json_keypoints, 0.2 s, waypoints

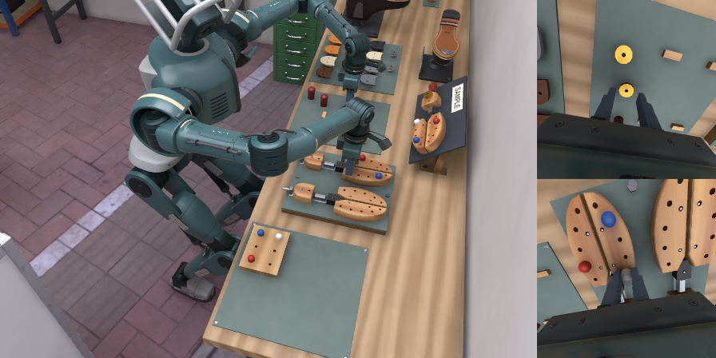R 506 -23 61, 0 0 -100, 5 -100 0, 18. L 433 307 43, 1 0 -100, 5 -100 0, 37. Base. Camera 606 -991 1058, -23 63 -74, 94 33 -1
{"right": {"points": [505.7, -22.6, 181.0, 505.2, -3.8, 61.0, 507.0, -41.3, 61.0]}, "left": {"points": [431.9, 307.1, 162.5, 434.1, 278.7, 42.6, 431.2, 335.3, 42.5]}, "base": [0.0, 0.0, 0.000]}

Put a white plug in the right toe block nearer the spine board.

{"right": {"points": [506.2, -22.2, 169.4, 505.7, -12.5, 49.4, 506.7, -32.5, 49.5]}, "left": {"points": [432.5, 306.8, 161.8, 434.6, 278.5, 41.8, 431.7, 335.0, 41.8]}, "base": [-0.2, -0.2, 0.000]}
